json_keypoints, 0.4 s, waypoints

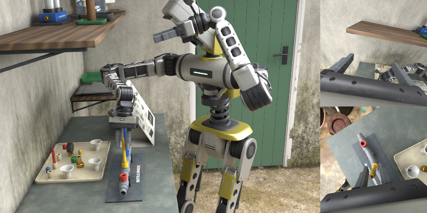R 471 -116 944, 27 16 -95, 51 -86 0, 29. L 432 59 1381, 68 -68 -28, -71 -70 -5, 110. Base. Camera 1276 879 1529, -68 -66 -32, -69 73 -3
{"right": {"points": [438.7, -135.1, 1057.5, 458.9, -94.7, 943.7, 483.9, -137.0, 943.7]}, "left": {"points": [349.6, 140.3, 1414.2, 385.1, 13.7, 1377.7, 477.9, 104.6, 1384.1]}, "base": [0.0, 0.0, 0.000]}

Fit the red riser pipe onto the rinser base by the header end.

{"right": {"points": [438.6, -134.1, 1073.2, 456.4, -91.1, 959.0, 485.1, -139.8, 959.2]}, "left": {"points": [349.3, 140.1, 1413.8, 384.8, 13.5, 1377.3, 477.5, 104.4, 1383.7]}}
